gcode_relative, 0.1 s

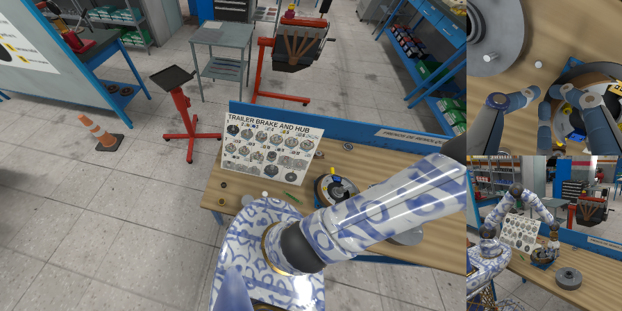R 327 -358 935, 0 0 -100, 11 99 0, 15, tips 0 -15 147, 14 8 147, -14 8 147. Base. Head 14 59. Camera 6 167 1598, 50 13 -85, 25 -97 0

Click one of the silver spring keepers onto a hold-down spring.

G91 G1 X-1.9 Y-4.5 Z-15.4 A-0.1 B-0.1 C-1.6 S6.1
M100 (thumb) 0.0 2.5 -0.2
M100 (index) -1.7 -1.2 -0.1
M100 (middle) 1.8 -1.2 -0.1
